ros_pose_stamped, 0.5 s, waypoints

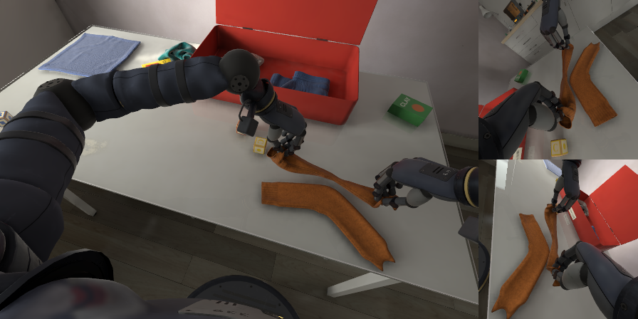R 390 -221 100, 0 0 -100, 68 74 0, 0, tips 17 45 122, 21 58 126, 4 54 124, -12 51 122, -27 53 110. L 464 5 98, 0 1 -100, -21 98 1, 0, tips 16 -44 121, 21 -58 125, 4 -54 124, -13 -52 122, -27 -53 109. Base. Head 15 55. Camera 120 18 530, 55 15 -82, 26 -97 0
right_pose: {position: {x: 0.3900, y: -0.2210, z: 0.0996}, orientation: {x: 0.363, y: 0.932, z: 0.001, w: 0.000}}
right_gripper: {position: 0.0000}
right_thumb: {thumb_x: 0.0165, thumb_y: 0.0445, thumb_z: 0.1219}
right_index: {index_x: 0.0210, index_y: 0.0584, index_z: 0.1255}
right_middle: {middle_x: 0.0044, middle_y: 0.0543, middle_z: 0.1242}
right_ring: {ring_x: -0.0124, ring_y: 0.0513, ring_z: 0.1217}
right_little: {little_x: -0.0272, little_y: 0.0532, little_z: 0.1095}
left_pose: {position: {x: 0.4636, y: 0.0050, z: 0.0980}, orientation: {x: -0.107, y: 0.994, z: 0.004, w: 0.002}}
left_gripper: {position: 0.0000}
left_thumb: {thumb_x: 0.0165, thumb_y: -0.0441, thumb_z: 0.1215}
left_index: {index_x: 0.0206, index_y: -0.0577, index_z: 0.1253}
left_middle: {middle_x: 0.0036, middle_y: -0.0536, middle_z: 0.1235}
left_ring: {ring_x: -0.0126, ring_y: -0.0518, ring_z: 0.1216}
left_little: {little_x: -0.0271, little_y: -0.0534, little_z: 0.1093}
base: {forward: 0.0000, left: 0.0000, turn_left: 0.000}
head: {pan: 0.260, tilt: 0.961}

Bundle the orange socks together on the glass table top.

right_pose: {position: {x: 0.3723, y: -0.2219, z: 0.0942}, orientation: {x: 0.367, y: 0.930, z: -0.002, w: -0.004}}
right_gripper: {position: 0.0006}
right_thumb: {thumb_x: 0.0173, thumb_y: 0.0588, thumb_z: 0.1156}
right_index: {index_x: 0.0203, index_y: 0.0459, index_z: 0.1210}
right_middle: {middle_x: 0.0048, middle_y: 0.0507, middle_z: 0.1227}
right_ring: {ring_x: -0.0124, ring_y: 0.0512, ring_z: 0.1217}
right_little: {little_x: -0.0273, little_y: 0.0531, little_z: 0.1095}
left_pose: {position: {x: 0.4474, y: 0.0036, z: 0.0915}, orientation: {x: -0.105, y: 0.994, z: 0.003, w: 0.002}}
left_gripper: {position: 0.0004}
left_thumb: {thumb_x: 0.0177, thumb_y: -0.0579, thumb_z: 0.1154}
left_index: {index_x: 0.0202, index_y: -0.0453, index_z: 0.1207}
left_middle: {middle_x: 0.0038, middle_y: -0.0514, middle_z: 0.1225}
left_ring: {ring_x: -0.0126, ring_y: -0.0517, ring_z: 0.1217}
left_little: {little_x: -0.0270, little_y: -0.0534, little_z: 0.1093}
